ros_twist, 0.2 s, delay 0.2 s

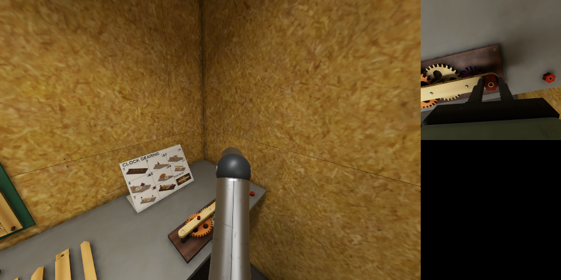R 393 -473 90, 0 0 -100, -14 -99 0, 32. Base. Camera -2 83 671, 66 -67 -34, -72 -70 0

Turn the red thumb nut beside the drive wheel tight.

twist: {linear: {x: 0.000, y: -0.003, z: 0.000}, angular: {x: -0.01, y: 0.00, z: -0.02}}
gripper: {position: 0.046}
cmd_vel: {linear: {x: 0.000, y: 0.000}, angular: {z: 0.00}}
